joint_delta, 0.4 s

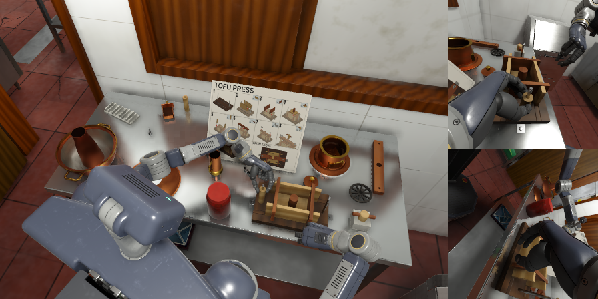R joints 76 56 -61 89 99 -103 -106, 426 -318 114, 38 17 -91, -33 94 4, 21, tips 15 29 124, 24 65 126, 7 65 125, -10 41 65, -21 39 59. L joints 9 65 -62 46 110 -73 -19, 525 -86 103, -60 -41 -69, -55 84 -3, 18, tips 15 -31 124, 24 -64 125, 6 -63 125, -10 -43 56, -22 -42 51. Torso joints 624. Base. Camera -87 -319 1179, 51 34 -79, 53 -85 -2

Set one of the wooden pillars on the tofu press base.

R500500500500500500500501t500500500i500500500m500500500r500500500l500500499 L500499500501500500500509t500505500i500495500m500496500r500500500l501500500 B500500500
